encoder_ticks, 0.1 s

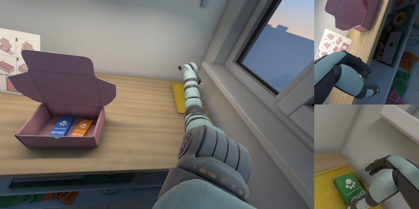R joints 19 56 57 57 13 -91 95, 252 -873 869, 12 -27 -96, -55 -82 16, 74, tips 13 -4 104, 18 82 105, 3 82 105. L joints 124 84 -131 92 -36 46 81, 559 329 957, 24 6 -97, -28 96 -1, 27, tips 12 -20 105, 18 -60 105, 4 -60 105. Torso joints 191. Base. Head -59 37. Camera 138 -76 1316, 29 -69 -66, -84 -51 17
2259,2681,2696,2702,2191,1008,3126,74,13,-4,104,18,82,105,3,82,105,3463,3002,559,3089,1637,2572,2969,27,12,-20,105,18,-60,105,4,-60,105,191,0,0,2048,1373,2464

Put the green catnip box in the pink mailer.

2295,2688,2706,2658,2140,1002,3225,74,13,-4,105,18,82,106,3,83,105,3463,3002,559,3089,1637,2572,2969,28,13,-20,105,18,-60,105,4,-60,105,191,0,0,2048,1373,2464
